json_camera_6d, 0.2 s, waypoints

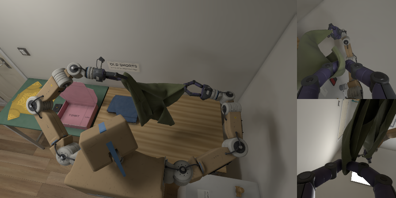R 212 -72 956, -95 -28 15, -32 84 -44, 0, tips 0 -10 144, 0 5 142. L -121 -106 830, 99 14 10, 11 -13 -99, 0, tips 0 4 147, 0 -11 147. Base. Camera 2144, -5 -60 -80
{"right": {"position": [0.212, -0.072, 0.956], "rotation": [-0.003, 0.465, 0.885, -0.318, 0.839, -0.441], "gripper": 0.000, "thumb": [0.000, -0.010, 0.144], "index": [0.000, 0.005, 0.142]}, "left": {"position": [-0.121, -0.106, 0.830], "rotation": [0.122, -0.982, 0.141, 0.114, -0.127, -0.985], "gripper": 0.000, "thumb": [0.000, 0.004, 0.147], "index": [0.000, -0.011, 0.147]}, "base": [0.000, 0.000, 0.000]}

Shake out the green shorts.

{"right": {"position": [0.227, -0.090, 0.912], "rotation": [0.039, 0.507, 0.861, -0.323, 0.822, -0.469], "gripper": 0.000, "thumb": [0.000, 0.014, 0.129], "index": [0.000, -0.026, 0.120]}, "left": {"position": [-0.128, -0.107, 0.861], "rotation": [0.120, -0.983, 0.136, 0.114, -0.123, -0.986], "gripper": 0.000, "thumb": [0.000, -0.028, 0.124], "index": [0.000, 0.034, 0.114]}, "base": [0.000, 0.000, 0.000]}
